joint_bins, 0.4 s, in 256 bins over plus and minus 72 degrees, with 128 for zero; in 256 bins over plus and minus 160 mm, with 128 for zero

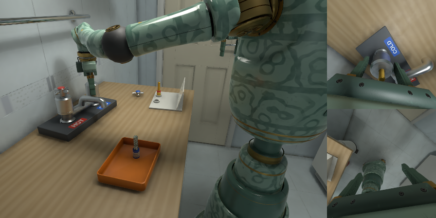R joints 93 54 -88 117 -127 111 -153, 414 -231 204, 0 0 -100, 0 -100 0, 110. L joints 64 52 -55 62 104 -109 -64, 528 481 99, 0 0 -100, -97 23 0, 69. Torso joints 391. Base. Camera -266 698 409, 72 -53 -45, -58 -81 3

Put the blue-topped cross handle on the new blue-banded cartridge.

128 128 128 128 128 128 128 255 128 128 128 129 129 127 129 166 128 128 128 128
